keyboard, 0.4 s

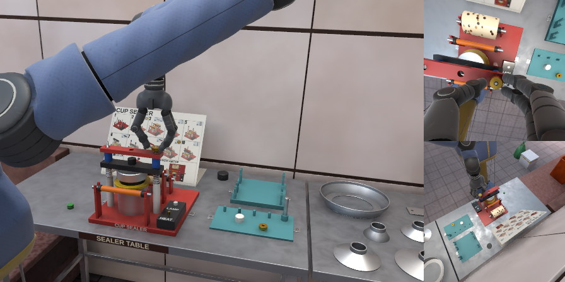R -168 391 1115, 0 100 0, 100 0 -9, 30, tips 0 -27 176, 15 26 178, -15 25 178. Base. Camera 659, 1 32 95, 100 -4 0

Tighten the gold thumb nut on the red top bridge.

> d1 s2 q37
